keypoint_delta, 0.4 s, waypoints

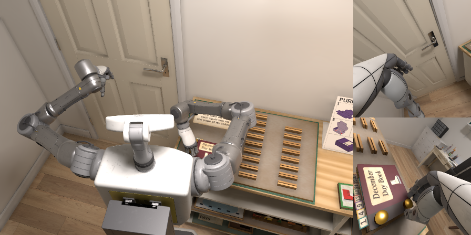R -13 1427 928, -1 100 0, 35 1 -94, 29, tips 15 28 134, 26 74 135, 7 73 135, -11 44 71. L -413 1126 1128, 0 100 0, -15 0 -99, 104, tips 9 10 133, 25 -112 135, 7 -113 135, -11 -113 131. Base. Camera 1523, -5 78 63, 100 6 0

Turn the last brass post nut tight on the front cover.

R499500499479500466530499533t500500500m500500500r500499500 L500500500 B500500500
